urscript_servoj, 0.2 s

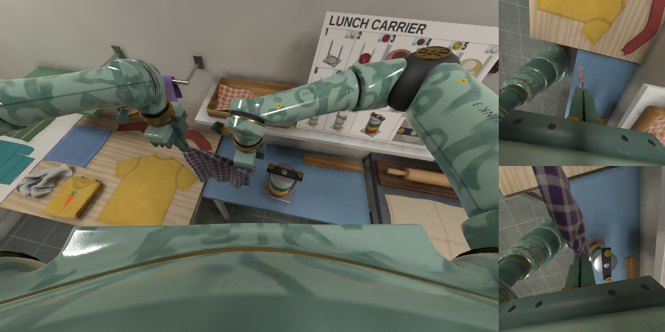R joints 85 12 -104 109 -132 93 -5, 337 1 361, 7 -1 -100, 97 -23 7, 2. L joints 80 51 -90 120 111 -99 -3, 373 194 406, 2 -7 -100, 98 -21 3, 2. Torso joints 572. Base. Camera 82 0 812, 48 0 -88, -1 -100 0
servoj([1.4910, 0.2102, -1.8206, 1.8949, -2.3052, 1.6292, -0.0943]) # right
rq_move(250) # right
servoj([1.4032, 0.8912, -1.5635, 2.0945, 1.9446, -1.7333, -0.0473]) # left
rq_move(251) # left
set_torso([0.572])
set_base([0.000, 0.000, 0.0000])

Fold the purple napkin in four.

servoj([1.5145, 0.2125, -1.8210, 1.9068, -2.2887, 1.6283, -0.0890]) # right
rq_move(255) # right
servoj([1.4231, 0.8957, -1.5628, 2.1039, 1.9622, -1.7414, -0.0398]) # left
rq_move(255) # left
set_torso([0.546])
set_base([0.000, 0.000, 0.0003])
